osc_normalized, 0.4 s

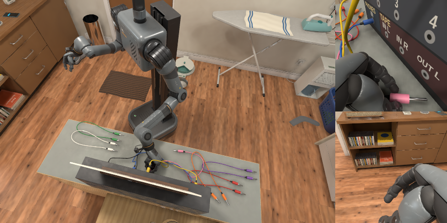R 482 -256 169, 47 30 -83, 32 -93 -16, 11, tips 17 27 124, 25 65 125, 6 44 75, -13 40 67. L 354 577 14, 49 19 -85, 53 -84 13, 4, tips 17 -32 123, 25 -61 125, 6 -44 75, -13 -40 67. Base. Camera 456 823 1076, -33 -41 -85, -83 56 5

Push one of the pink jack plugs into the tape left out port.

[0.000, 0.000, 0.000, 0.000, 0.000, 0.000, 0.77, 0.000, 0.000, 0.000, 0.000, 0.000, 0.000, 0.000, 0.000, 0.000, 0.000, 0.000, 0.000, 0.000, 0.000, 0.000, 0.000, 0.000, 0.000, 1.00, 0.000, -0.059, -0.011, -0.006, 0.057, -0.022, 0.000, 0.000, -0.031, 0.000, 0.000, -0.031, 0.000, 0.000, 0.000]
